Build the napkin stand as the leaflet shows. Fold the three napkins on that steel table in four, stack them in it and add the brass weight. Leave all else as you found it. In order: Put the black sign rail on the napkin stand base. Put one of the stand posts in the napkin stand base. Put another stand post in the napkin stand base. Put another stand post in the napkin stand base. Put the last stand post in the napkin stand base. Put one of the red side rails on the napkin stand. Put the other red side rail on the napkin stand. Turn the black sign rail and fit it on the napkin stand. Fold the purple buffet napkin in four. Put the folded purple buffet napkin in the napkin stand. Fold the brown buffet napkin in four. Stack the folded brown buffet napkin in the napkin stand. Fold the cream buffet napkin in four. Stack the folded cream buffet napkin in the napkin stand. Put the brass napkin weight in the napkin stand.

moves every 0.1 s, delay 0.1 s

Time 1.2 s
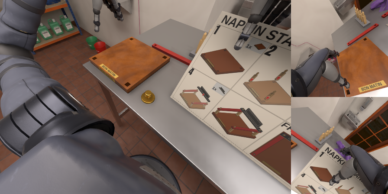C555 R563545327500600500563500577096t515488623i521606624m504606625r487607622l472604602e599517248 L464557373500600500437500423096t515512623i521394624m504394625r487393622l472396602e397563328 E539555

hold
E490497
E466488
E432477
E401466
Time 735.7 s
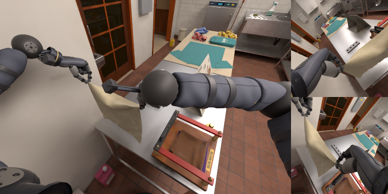C545 R494589324487599507502494600000t516541624i517555625m507545563r490543556l478541551e580556300 L429590364511599500432508427000t516460623i516446624m507455563r490457556l478458551e369572283 E514545

R491491484e492477500 L489489484e490437467
R493493487499500501500e493483500 L491491487500499499500e497454476
R496496493 L494494493
hold
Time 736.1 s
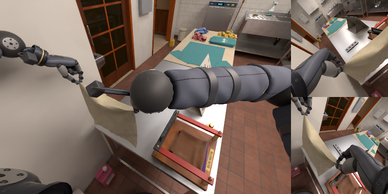C545 R490585317486599506501495600000t516541624i517555625m507545563r490543556l478541551e577547301 L424585357512599501433509427000t516460623i516446624m507455563r490457556l478458551e365548271 E514545

hold
hold
hold
hold
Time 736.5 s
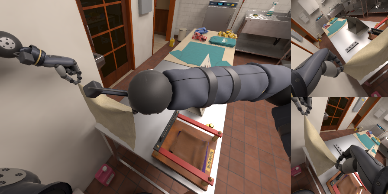C545 R490585316486599505501495600000t516541624i517555625m507545563r490543556l478541551e576546300 L423585357512599500433509426000t516460623i516446624m507455563r490457556l478458551e365546269 E514545

hold
hold
L500500500
hold
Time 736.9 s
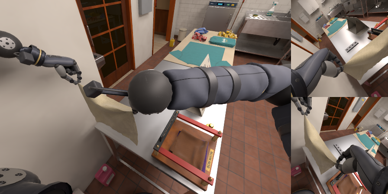C545 R490585316486599505501495600000t516541624i517555625m507545563r490543556l478541551e576547301 L423585357512599500433509426000t516460623i516446624m507455563r490457556l478458551e365546269 E514545

hold
hold
hold
hold
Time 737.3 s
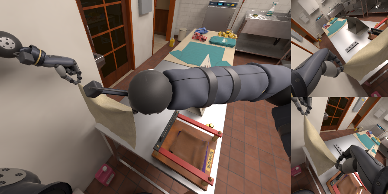C545 R490585316486599505501495600000t516541624i517555625m507545563r490543556l478541551e576547301 L423585357512599500433509426000t516460623i516446624m507455563r490457556l478458551e365546269 E514545

hold
hold
hold
hold
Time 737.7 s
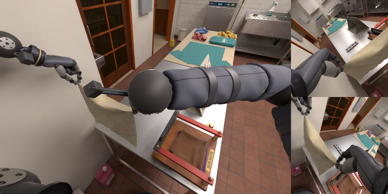C545 R490585316486599505501495600000t516541624i517555625m507545563r490543556l478541551e576547301 L423585357512599500433509426000t516460623i516446624m507455563r490457556l478458551e365546269 E514545

hold
hold
hold
hold
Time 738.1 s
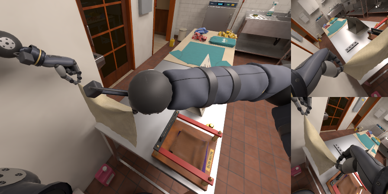C545 R490585316486599505501495600000t516541624i517555625m507545563r490543556l478541551e576547301 L423585357512599500433509426000t516460623i516446624m507455563r490457556l478458551e365546269 E514545

hold
hold
hold
hold
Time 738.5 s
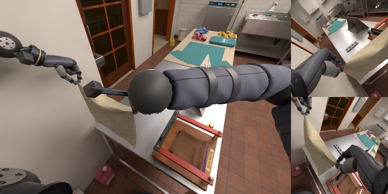C545 R490585316486599505501495600000t516541624i517555625m507545563r490543556l478541551e576547301 L423585357512599500433509426000t516460623i516446624m507455563r490457556l478458551e365546269 E514545

hold
hold
hold
R504500506 L504500506
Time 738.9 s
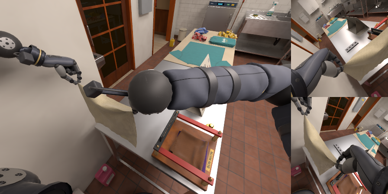C545 R490585316486599505501495600000t516541624i517555625m507545563r490543556l478541551e576547301 L423585357512599500433509426000t516460623i516446624m507455563r490457556l478458551e365546269 E514545

R508501512501501500500 L508500512
R511502518 L510501517
R513502521501502499500 L511501521501499500500
R514502523501502499500 L513501523501498500500
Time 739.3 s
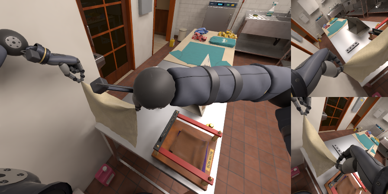C545 R492585320486599506502494600000t516541624i517555625m507545563r490543556l478541551e579548300 L425585360512599500433509427000t516460623i516446624m507455563r490457556l478458551e366562278 E514545

R515502524502502500500 L516500525501499500500
R517502525502502500500 L518499527501499500500
R519502527502503499500e512501495 L519499528501499500500
R518502529501503499500e512499495 L518500528501499500500
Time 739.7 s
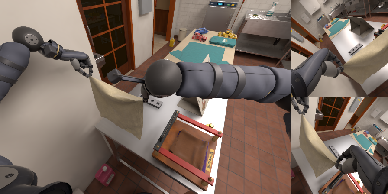C545 R499586332487599509505492600000t516541624i517555625m507545563r490543556l478541551e585550298 L432585372513599502434510425000t516460623i516446624m507455563r490457556l478458551e376578293 E514545

R516502529501502499500 L517501529502498500500
R516502528502502499500 L516501528
R517502527502503500500 L517500528501499500500
R518502527502503500500 L518499528501499499500
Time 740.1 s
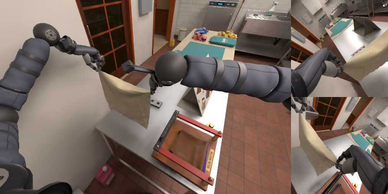C545 R507587344490599511509490599000t516541624i517555625m507545563r490543556l478541551e589550296 L440585384513599504436511424000t516460623i516446624m507455563r490457556l478458551e387581305 E514545

R518502528502502499500 L518500528502499499500
R517504527502502499500 L516502527502498500500
R515507525502503499500e502502499 L514505525
R511511517502503499500 L510510518502499500500
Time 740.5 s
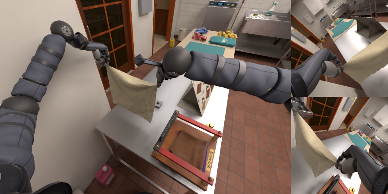C545 R514589356491599513512488599000t516541624i517555625m507545563r490543556l478541551e591552295 L447585397514599505437513423000t516460623i516446624m507455563r490457556l478458551e397581314 E514545

R502516503 L502515503502499500500
R494519490500501499500 L494519490501499501500
R489520484 L490519484
R488519482500500499500 L490519482501500500500
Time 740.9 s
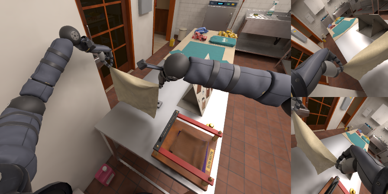C545 R516595359492599515515486598000t516541624i517555625m507545563r490543556l478541551e591555295 L449591399513599507438513422000t516460623i516446624m507455563r490457556l478458551e398583314 E514545

R490520482500500499500 L490520482
R491520483500501499500 L490520483
R490520482500501499500 L490520482
R489520481e492507504 L489520482500500501500e490503489
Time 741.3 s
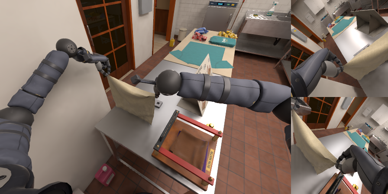C545 R512603352494599515515486598000t516541624i517555625m507545563r490543556l478541551e589559297 L444600392513599508438514423000t516460623i516446624m507455563r490457556l478458551e390588306 E514545

R489520482500501499500 L489520482e481498478
R489520482 L489520481e479495476
R489520482499501499500 L489520481
R490520482 L490520482
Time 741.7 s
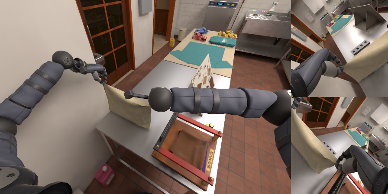C545 R507613344495599515516486598000t516541624i517555625m507545563r490543556l478541551e585564298 L439609384512599508438514423000t516460623i516446624m507455563r490457556l478458551e382588296 E514545

R490520482 L490520483
R490520482500501499500 L490520482
R489520482 L489519482
R489520482500501499500 L489519482501500501500
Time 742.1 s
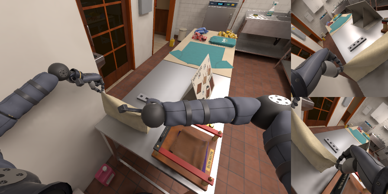C545 R502621336497599515517486598000t516541624i517555625m507545563r490543556l478541551e580569300 L435618377512599508438514423000t516460623i516446624m507455563r490457556l478458551e375586287 E514545

R489519482500501499500e485510503 L489520481
R489519482500501499500 L489519481501499500500
R490518482501501499500 L489519481
R490518481501501498500 L489519481501500500500e489459489
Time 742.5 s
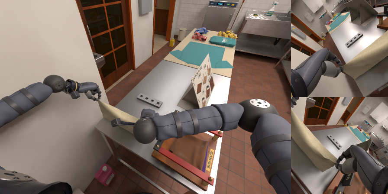C545 R497630328498599515519486597000t516541624i517555625m507545563r490543556l478541551e574575301 L430626369511599510438515423000t516460623i516446624m507455563r490457556l478458551e369578278 E514545

R489518481 L489518481
R489518482500501499500 L489518481501500500500
R490519482500501499500e484524495 L490519481501500500500
R490518482501501498500e485531492 L489519481501500500500
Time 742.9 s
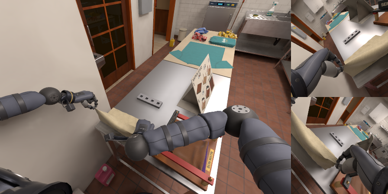C545 R493637321500599516519484597000t516541624i517555625m507545563r490543556l478541551e566581301 L426634362511599511438515423000t516460623i516446624m507455563r490457556l478458551e366559276 E514545

R489518482501501498500e485533489 L489518481502500500500
R490517483e487529489 L489517483
R492513486500501499500e490522490 L491513486
R495509491e493515493 L495509490500500501500
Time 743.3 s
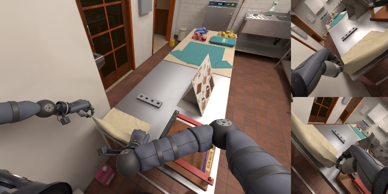C545 R488646313503599517521483596000t516541624i517555625m507545563r490543556l478541551e560594297 L420643353511598513439517423000t516460623i516446624m507455563r490457556l478458551e366552275 E514545

Re497506497
L500502499
L501500500
hold
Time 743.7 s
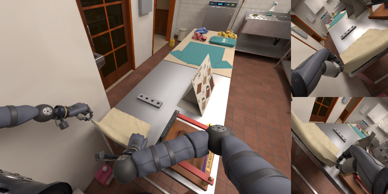C545 R487648310504599517521483596000t516541624i517555625m507545563r490543556l478541551e558598295 L419645350510599513438517423000t516460623i516446624m507455563r490457556l478458551e365552274 E514545

hold
hold
hold
hold
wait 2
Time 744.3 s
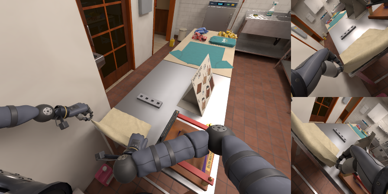C545 R487648311504599517521483596000t516541624i517555625m507545563r490543556l478541551e558598295 L419645350510599513438517423000t516460623i516446624m507455563r490457556l478458551e366552274 E514545

hold
Re501500500 Le498505496
hold
R501497503500501500500 L501496503
R502494507499502500500e503504498 L502494506499499501500
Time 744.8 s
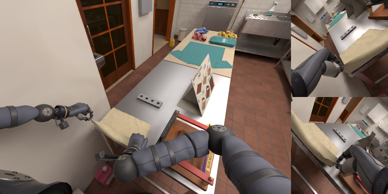C545 R487648311504599516521483596000t516541624i517555625m507545563r490543556l478541551e559598295 L419645350511599513438517423000t516460623i516446624m507455563r490457556l478458551e365553273 E514545

R505491512497503499500e506507496 L505489512498499501500
R507490516496503499500e506508495 L507486515497498502500
R507490519496504499500e506507495 L508487518497498502500
R508493521496504499500e505503497 L508491520497498502500
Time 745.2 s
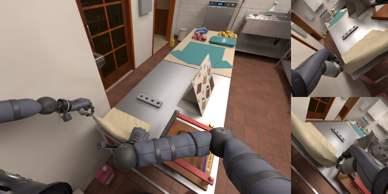C545 R489644316505599512525487596000t516541624i517555625m507545563r490543556l478541551e560600294 L421640356508599510440513421000t516460623i516446624m507455563r490457556l478458551e366554275 E514545

R508499521497504500500e505499500 L508497521498498502500
R508505520498503500500 L508505520498499502500
R509509519498502500500 L509510519498499501500
R509511518499502500500 L509513518499499501500
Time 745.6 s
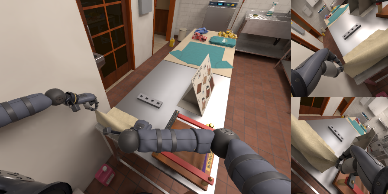C545 R493644325506600507530491595000t516541624i517555625m507545563r490543556l478541551e563601293 L425640364505600507441508420000t516460623i516446624m507455563r490457556l478458551e367571276 E514545

R508513517499503500500 L509514517
R507513516498503500500 L509515516499500501500
R507513515498502500500 L508515516499500501500
R507514515499502500500 L508516516499499501500
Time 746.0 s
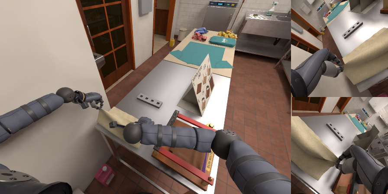C545 R496650332507600504534494594000t516541624i517555625m507545563r490543556l478541551e564602292 L429647372504600505442506419000t516460623i516446624m507455563r490457556l478458551e373586281 E514545

R507515515499503501500 L508517515499499502500
R507515514498503501500 L508517514499499502500
R507515513498502501500e500500500 L507518513499499501500
R506515512499502501500 L507518513499500501500
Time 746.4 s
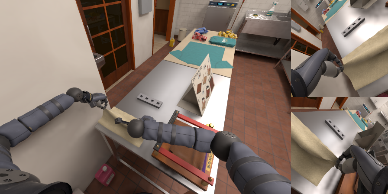C545 R499657339506600501538497593000t516541624i517555625m507545563r490543556l478541551e564603291 L432654378502600503443504418000t516460623i516446624m507455563r490457556l478458551e380596287 E514545

R506515512499502501500 L507519513498500501500
R506516512499502501500 L506518513498499501500
R505513510499502500500 L505514510
R503509507499502500500 L504510507
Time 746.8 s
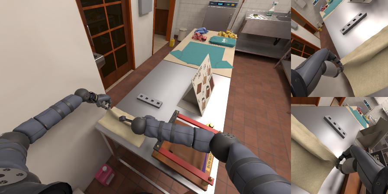C545 R502664344505600499540499591000t516541624i517555625m507545563r490543556l478541551e564604291 L434662383501600500443500418000t516460623i516446624m507455563r490457556l478458551e387602292 E514545

R501504503 L502505504
L501502501
hold
hold
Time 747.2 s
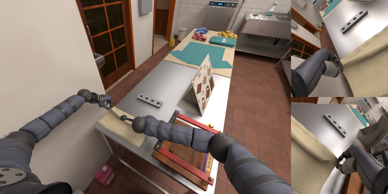C545 R502665345505600498542500591000t516541624i517555625m507545563r490543556l478541551e563605291 L435664385500600500443501418000t516460623i516446624m507455563r490457556l478458551e390604294 E514545

hold
hold
R501501501 L500501501499500501500
R501503502499500501500 L501503502
R502506503498500501500 L503506504499500501500
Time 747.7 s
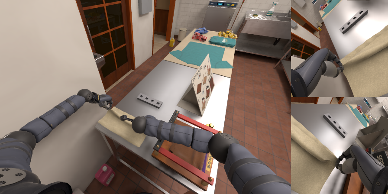C545 R502666345505600498542500591000t516541624i517555625m507545563r490543556l478541551e563605291 L435665385500600500443499418000t516460623i516446624m507455563r490457556l478458551e391604294 E514545

R503507503498500501500 L504508505498500501500
R502508503498500501500 L504509506498500502500
R502508504498500501500 L504509506498500502500
R502507503498500501500 L503508505498500501500
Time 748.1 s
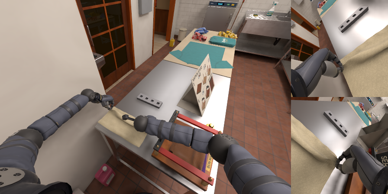C545 R503669347503600495542504591000t516541624i517555625m507545563r490543556l478541551e563605290 L437668388498600497443496418000t516460623i516446624m507455563r490457556l478458551e394606297 E514545

R502506502498500501500 L503507504498500501500
R502506502498500501500 L502506503
R501505502498500501500 L502506502499500502500
R501504502 L501505502
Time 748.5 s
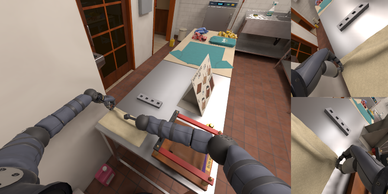C545 R504672348502600491541507591000t516541624i517555625m507545563r490543556l478541551e563606290 L438672389496600494443493418000t516460623i516446624m507455563r490457556l478458551e398607300 E514545

R501503501499500500500 L501503502499500501500
hold
hold
R500500500
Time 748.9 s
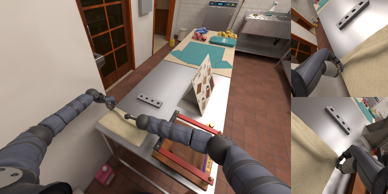C545 R504673348502599490541508591000t516541624i517555625m507545563r490543556l478541551e562606290 L438673390495600493443491418000t516460623i516446624m507455563r490457556l478458551e400607301 E514545

L500500500
Ri501486495 Li502512496
Rt500507497i500492497m500500502r500499502l501500501 Lt500493497i501507497m500500502r500501502l500501501
Rt499497499i499502499m500500504r500498507l502497503 Lt500503500i500497500m500501507r500501503l501501503
Rt500490501i499509501m500498508r500498506l501498507 Lt500510501i499490501m500501506r500502508l501503506
Rt500489501i499510501m500499509 Lt499511501i498489501m499501508r500501505l501502507
Ri499508501r500500502l500500504 Li499492501
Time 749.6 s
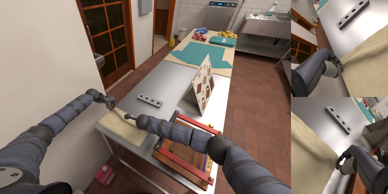C545 R504673348502599490541508591000t515537623i516557624m507544567r490541561l479539555e562606290 L438673390495600493443491418000t516463623i516443624m507456569r490459560l479460554e400607301 E514545

Rm500500502r500500502 Li500498500r500500502
Rt500499500m500500501r500500502l500500501 Lt500501500m500500502r500500502l500500501
Rr500500502l500500501 Lm500500501r500500502
Rr500500502 Li499500500r500500502
R500500501 L501500500
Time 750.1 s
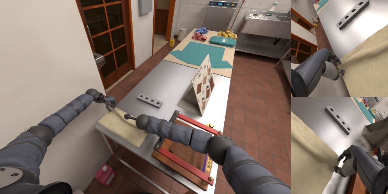C545 R504673348502599490541508591010t515529624i515565625m507543574r490540565l478539559e562606290 L438673390495600493443491418010t515471624i516436625m506457574r490460565l478461559e400607301 E514545

hold
L501500501
R502499503 L502499503500500499500
R504499506501500500500 L503499505501500499500
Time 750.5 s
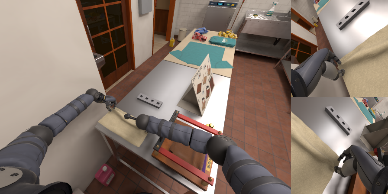C545 R504673348502599490541508591010t515529624i515565625m507543574r490540566l478539560e562606290 L438673390495600493443492418010t515471624i515435625m506457574r490460566l478461559e400607301 E514545

R505500507502500500500e502496503 L504500507501500499500
R506500507502500499500 L505500508501500499500
R505499508 L506499508502500499500
R505499508501500499500 L505498508502500499500
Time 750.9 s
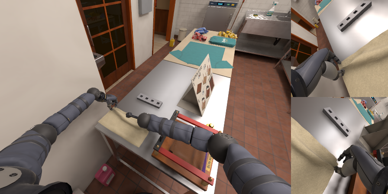C545 R506673352502600492541506591010t515529624i515565625m507543574r490540566l478539560e562605290 L440673393497600495443494418010t515471624i515435625m506457574r490460566l478461559e403607303 E514545

R503497507502499499500 L505496508502501499500
R503493507503498499500 L506493507502502499500
R500486504502496499500 L506486505502505499500
R497480501502494500500 L504480502501507499500
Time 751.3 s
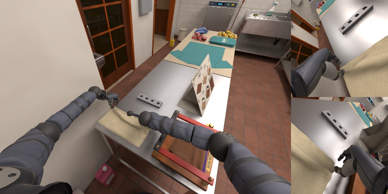C545 R508670355504600495540503592010t515529624i515565625m507543574r490540566l478539560e563604291 L443670397498600497441497419010t515471624i515435625m506457574r490460566l478461559e405607305 E514545

R494477499502493500500 L503476501501508499500
R495478499501494499500 L504477500501508499500
R496482499501495499500 L504482500501507499500
R497487500501496500500 L502488500501505499500
